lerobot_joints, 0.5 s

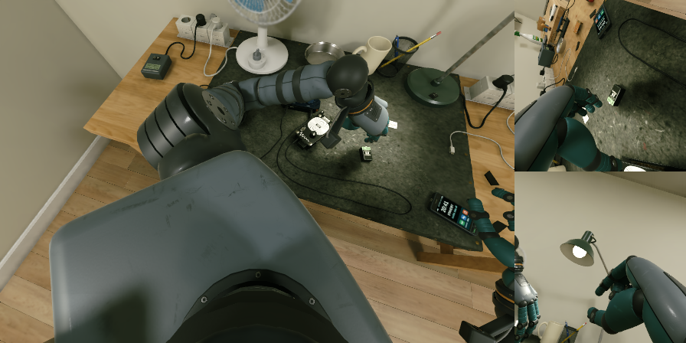R joints 13 34 -12 100 -34 47 96, 451 -75 197, 33 91 -23, 21 17 96, 10, tips 15 29 125, 15 64 125, 6 44 75, -10 40 66, -21 39 59. L joints 30 45 -25 129 44 -87 -8, 433 174 83, 25 28 -93, -67 74 4, 82, tips 15 2 125, 21 -95 126, 4 -95 126, -12 -95 122, -28 -96 106. Torso joints 631. Camera 79 50 483, 16 32 -93, 89 -45 0
{"right_j1.pos": 13.4, "right_j2.pos": 34.1, "right_j3.pos": -12.0, "right_j4.pos": 99.6, "right_j5.pos": -34.3, "right_j6.pos": 47.3, "right_j7.pos": 96.4, "right_grip.pos": 10, "right_thumb_x.pos": 14.7, "right_thumb_y.pos": 28.8, "right_thumb_z.pos": 124.6, "right_index_x.pos": 15.4, "right_index_y.pos": 63.9, "right_index_z.pos": 125.5, "right_middle_x.pos": 6.1, "right_middle_y.pos": 43.6, "right_middle_z.pos": 74.6, "right_ring_x.pos": -9.9, "right_ring_y.pos": 40.2, "right_ring_z.pos": 65.9, "right_little_x.pos": -21.5, "right_little_y.pos": 39.3, "right_little_z.pos": 59.4, "left_j1.pos": 29.6, "left_j2.pos": 44.9, "left_j3.pos": -25.0, "left_j4.pos": 128.6, "left_j5.pos": 44.0, "left_j6.pos": -87.0, "left_j7.pos": -8.4, "left_grip.pos": 86, "left_thumb_x.pos": 15.2, "left_thumb_y.pos": 2.3, "left_thumb_z.pos": 124.6, "left_index_x.pos": 21.3, "left_index_y.pos": -95.1, "left_index_z.pos": 125.6, "left_middle_x.pos": 3.5, "left_middle_y.pos": -95.1, "left_middle_z.pos": 125.6, "left_ring_x.pos": -12.5, "left_ring_y.pos": -95.5, "left_ring_z.pos": 121.8, "left_little_x.pos": -27.7, "left_little_y.pos": -96.5, "left_little_z.pos": 106.4, "t1.pos": 631.2}

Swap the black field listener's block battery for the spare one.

{"right_j1.pos": 13.5, "right_j2.pos": 34.1, "right_j3.pos": -12.0, "right_j4.pos": 99.5, "right_j5.pos": -34.3, "right_j6.pos": 47.3, "right_j7.pos": 96.3, "right_grip.pos": 10, "right_thumb_x.pos": 14.8, "right_thumb_y.pos": 28.7, "right_thumb_z.pos": 124.6, "right_index_x.pos": 15.2, "right_index_y.pos": 64.5, "right_index_z.pos": 125.6, "right_middle_x.pos": 6.1, "right_middle_y.pos": 43.5, "right_middle_z.pos": 74.6, "right_ring_x.pos": -9.9, "right_ring_y.pos": 40.3, "right_ring_z.pos": 65.4, "right_little_x.pos": -21.3, "right_little_y.pos": 39.3, "right_little_z.pos": 59.5, "left_j1.pos": 23.9, "left_j2.pos": 56.7, "left_j3.pos": -7.6, "left_j4.pos": 105.5, "left_j5.pos": 94.0, "left_j6.pos": -88.4, "left_j7.pos": -46.9, "left_grip.pos": 86, "left_thumb_x.pos": 15.2, "left_thumb_y.pos": 2.2, "left_thumb_z.pos": 124.7, "left_index_x.pos": 21.3, "left_index_y.pos": -95.3, "left_index_z.pos": 125.6, "left_middle_x.pos": 3.5, "left_middle_y.pos": -95.3, "left_middle_z.pos": 125.6, "left_ring_x.pos": -12.5, "left_ring_y.pos": -95.7, "left_ring_z.pos": 121.8, "left_little_x.pos": -27.8, "left_little_y.pos": -97.0, "left_little_z.pos": 106.2, "t1.pos": 631.4}
